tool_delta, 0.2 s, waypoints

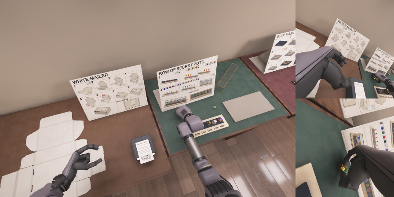R 246 867 372, 37 87 33, -66 0 75, 12, tips 15 26 109, 22 61 110, 5 45 64, -12 43 56, -28 40 51. L -224 640 83, 83 43 35, 47 -23 -85, 48, tips 15 -16 124, 23 -78 126, 5 -78 125, -11 -40 66, -27 -37 59. Base. Head -17 60. Camera 877, 0 87 50, 100 0 0

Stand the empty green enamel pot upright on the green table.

R500500500500500500508t500494500i501508499m500499505r500498506l500499504 L500500500500500500501t500500500i500500500m500500500r500500500l500500500 B500500500
